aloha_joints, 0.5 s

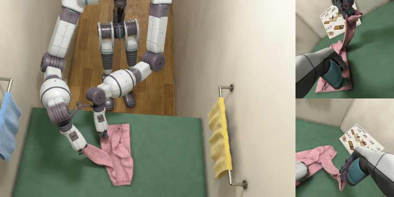R joints 33 29 -4 95 40 -83 -11, 724 -349 984, 0 1 -100, 94 34 1, 0, tips 21 43 152, 35 55 153, 6 57 153. L joints 39 -3 -61 84 -8 -90 69, 603 -234 833, 1 0 -100, -98 -18 0, 30, tips 21 -33 153, 30 -83 154, 6 -84 155. Torso joints 568. Base. Camera 1182 -267 2385, -42 20 -88, 24 97 11
[0.685, -0.061, -1.060, 1.469, -0.147, -1.577, 1.211, 0.25, 0.021, -0.033, 0.153, 0.030, -0.083, 0.154, 0.006, -0.084, 0.155, 0.576, 0.498, -0.065, 1.667, 0.692, -1.442, -0.199, 0.00, 0.021, 0.043, 0.152, 0.035, 0.055, 0.153, 0.006, 0.057, 0.153, 0.568, 0.000, 0.000, 0.000]

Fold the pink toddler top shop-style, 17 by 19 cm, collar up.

[0.723, -0.024, -1.121, 1.467, -0.087, -1.549, 1.249, 0.25, 0.021, -0.032, 0.153, 0.030, -0.083, 0.154, 0.006, -0.083, 0.155, 0.577, 0.497, -0.065, 1.666, 0.692, -1.443, -0.199, 0.00, 0.024, 0.065, 0.145, 0.028, 0.044, 0.147, 0.007, 0.052, 0.150, 0.568, 0.000, 0.000, 0.000]
